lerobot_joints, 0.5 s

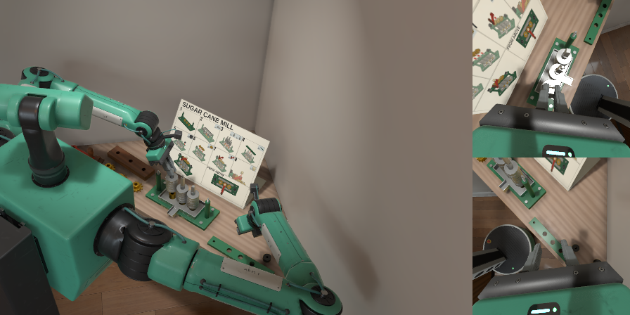R joints 67 75 -87 122 -102 53 -8, 485 -306 173, 23 33 -91, 83 -56 0, 41. L joints 77 37 -98 106 -103 53 -4, 556 53 155, 11 -41 -91, -96 -26 0, 11. Torso joints 742. Base. Camera -395 -699 1443, 63 33 -71, 54 -84 8
{"right_j1.pos": 66.6, "right_j2.pos": 75.2, "right_j3.pos": -86.8, "right_j4.pos": 122.3, "right_j5.pos": -102.5, "right_j6.pos": 53.1, "right_j7.pos": -8.3, "right_grip.pos": 37, "left_j1.pos": 77.3, "left_j2.pos": 36.8, "left_j3.pos": -97.9, "left_j4.pos": 105.8, "left_j5.pos": -102.6, "left_j6.pos": 53.0, "left_j7.pos": -4.3, "left_grip.pos": 10, "t1.pos": 742.4, "forward.pos": 0.0, "left.pos": 0.0, "turn_left.pos": 0.0}

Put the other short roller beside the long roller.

{"right_j1.pos": 66.5, "right_j2.pos": 75.2, "right_j3.pos": -86.8, "right_j4.pos": 122.3, "right_j5.pos": -102.5, "right_j6.pos": 53.1, "right_j7.pos": -8.3, "right_grip.pos": 37, "left_j1.pos": 76.5, "left_j2.pos": 36.5, "left_j3.pos": -98.1, "left_j4.pos": 105.3, "left_j5.pos": -103.4, "left_j6.pos": 52.3, "left_j7.pos": -4.3, "left_grip.pos": 0, "t1.pos": 742.6, "forward.pos": 0.0, "left.pos": 0.0, "turn_left.pos": 0.0}
